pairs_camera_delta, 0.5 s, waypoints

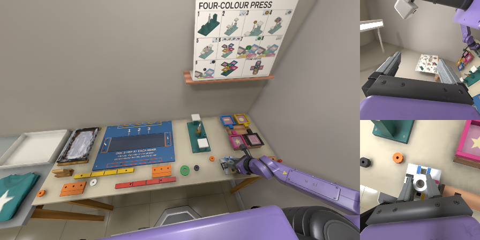R 290 242 682, -28 24 93, 83 -42 36, 33. L -274 33 111, 94 -34 3, 20 62 76, 94. Base. Head -8 49. Camera 1539, 0 -66 -75

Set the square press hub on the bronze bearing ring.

R: position x=-20 y=-54 z=-32 rotation rx=+0.1 ry=+0.0 rz=+0.0 grip=-33 | L: position x=+0 y=+1 z=+0 | base forward=+0 left=+0 turn_left=-0.1
